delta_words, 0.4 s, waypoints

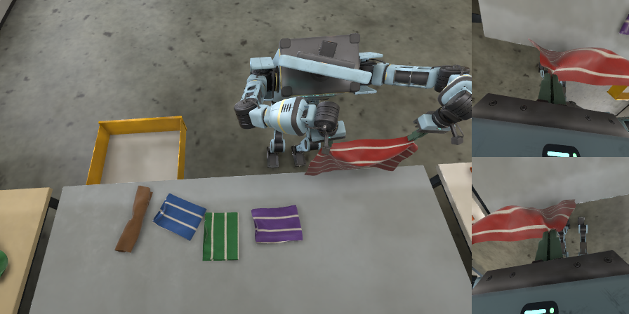R 308 883 488, 28 96 5, -96 28 -3, 2. L 629 885 509, -21 98 3, -98 -20 -5, 2. Base. Camera 2000, -4 89 45, 100 5 0

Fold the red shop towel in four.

R right 1 down 27 near 29 tipnear 3 cw 1 tipleft 2 close 2 L right 1 down 28 near 29 tipnear 3 ccw 1 tipright 1 close 2
